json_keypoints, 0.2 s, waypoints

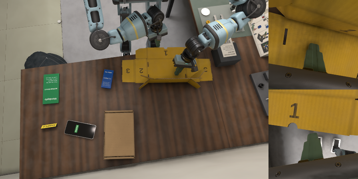R 269 83 20, 26 16 -95, 28 -96 -8, 0. L 459 173 17, 31 -25 -92, -7 -97 24, 0. Base. Camera 810 -111 1008, -26 3 -96, 8 100 1
{"right": {"points": [237.8, 63.5, 134.1, 266.5, 92.2, 20.7, 272.2, 73.1, 19.1]}, "left": {"points": [421.7, 202.9, 127.3, 458.2, 163.3, 19.6, 459.6, 182.7, 14.9]}, "base": [0.0, 0.0, 0.000]}

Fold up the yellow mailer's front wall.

{"right": {"points": [251.3, 64.5, 138.6, 278.9, 93.8, 25.2, 284.9, 74.8, 23.5]}, "left": {"points": [422.1, 202.3, 116.1, 457.4, 162.9, 7.9, 458.8, 182.8, 3.1]}}
